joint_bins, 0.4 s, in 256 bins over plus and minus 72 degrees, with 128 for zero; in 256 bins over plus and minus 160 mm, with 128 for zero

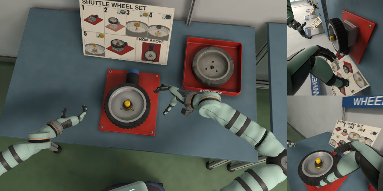R joints 69 84 -55 118 117 -40 55, 479 -148 260, -18 68 -71, 96 26 1, 80, tips 13 -7 104, 20 85 105, 6 85 105. L joints 47 85 -48 131 55 -28 -21, 493 199 182, 82 0 -57, 0 100 0, 64, tips 13 -1 104, 17 -78 105, 4 -77 105. Torso joints 236. Base. Camera 142 -63 1324, 33 -2 -95, -7 -100 0

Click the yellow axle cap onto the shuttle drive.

done
